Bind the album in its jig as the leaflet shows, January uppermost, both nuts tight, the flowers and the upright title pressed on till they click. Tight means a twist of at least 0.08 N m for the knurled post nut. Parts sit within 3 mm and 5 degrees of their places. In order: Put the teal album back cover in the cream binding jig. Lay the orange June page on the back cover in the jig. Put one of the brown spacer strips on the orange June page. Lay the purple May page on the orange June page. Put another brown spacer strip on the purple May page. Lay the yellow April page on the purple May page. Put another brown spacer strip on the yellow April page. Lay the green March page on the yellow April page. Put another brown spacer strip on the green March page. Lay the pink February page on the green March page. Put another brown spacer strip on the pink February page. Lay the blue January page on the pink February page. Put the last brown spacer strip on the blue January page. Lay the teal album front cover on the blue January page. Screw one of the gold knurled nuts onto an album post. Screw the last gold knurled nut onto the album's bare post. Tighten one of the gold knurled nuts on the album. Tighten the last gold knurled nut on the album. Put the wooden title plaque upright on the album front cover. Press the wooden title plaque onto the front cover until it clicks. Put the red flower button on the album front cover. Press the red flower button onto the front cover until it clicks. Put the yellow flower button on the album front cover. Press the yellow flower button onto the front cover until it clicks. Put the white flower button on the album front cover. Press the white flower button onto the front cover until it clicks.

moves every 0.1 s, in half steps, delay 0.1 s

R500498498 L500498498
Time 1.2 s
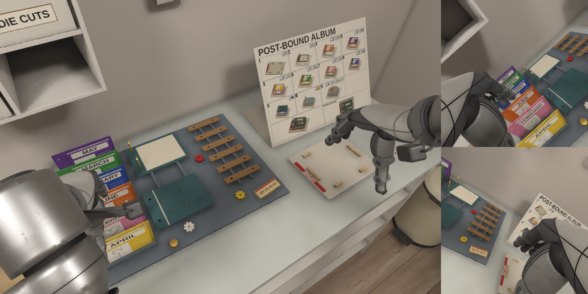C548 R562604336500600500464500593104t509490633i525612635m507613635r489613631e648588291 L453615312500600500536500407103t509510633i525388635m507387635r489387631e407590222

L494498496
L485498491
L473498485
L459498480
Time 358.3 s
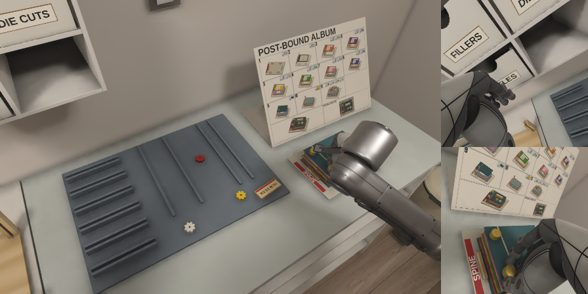C548 R577658375500600500528500596005t516537633i526568635m506549628r489544569e633643300 L419578316500600500566500425103t509510633i525388635m507387635r489387631e421553212

Rt501513496i499490497m501505504r500500497
R502500500t501513496m500504504r500501497
Rt501513496r500501497
Rt501513496i498489498m500503503r500501497
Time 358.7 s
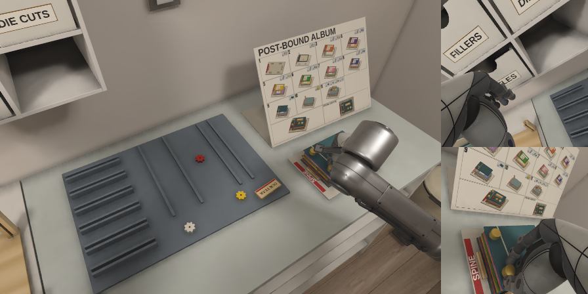C548 R578658375500600499528501596004t517538633i527568635m506549628r489544564e633643300 L418578316500600500566500425103t509510633i525388635m507387635r489387631e421553212

Rt501513496
Rt501513496m500502502r500501498
R502500500t501514496i497488496
Rt501514496m500501502r500501499
Rt501514495
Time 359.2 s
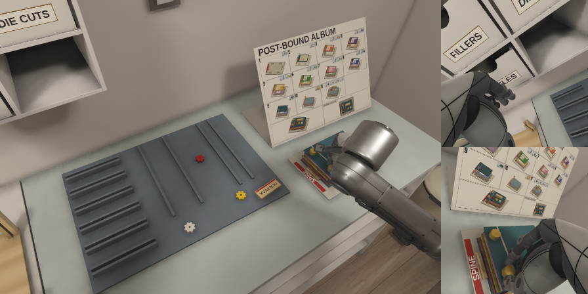C548 R577657375500600499528501596003t517538634i526567636m506549629r489546561e633643300 L418578316500600500566500425103t509510633i525388635m507387635r489387631e421553212

Rt501515495
Rt501510497i499492498m500501501
Rt500502500i500498500m500501500
Rt500499500i500501500
hold
Rt500499500i499501500m500502501
Rm500503501
Rt499497499i500504499m500506501
Rt499493500i500507499m500518504r500498504
Rt499491500i500508499m501527506r500499506
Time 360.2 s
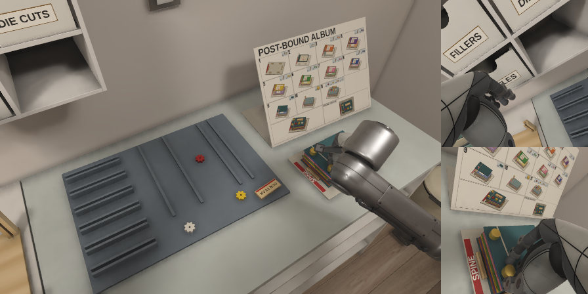C548 R578657375500600499528501596008t516535634i526570636m505550628r489547560e633642300 L418578316500600500566500425103t509510633i525388635m507387635r489387631e421553212

Rt499494501i500503500m501530507r500499506
Rt500497500i500499500m501515503r500499506
Ri500497500m501500501r500498505
Rm500494500
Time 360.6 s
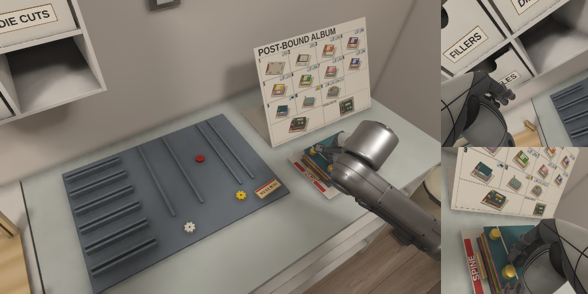C548 R578658375500600499528501596035t515527634i526576636m506580635r489545568e633643300 L418578316500600500566500425103t509510633i525388635m507387635r489387631e421553212

R498494500
R496490502m500498500
R498482502
R500476500
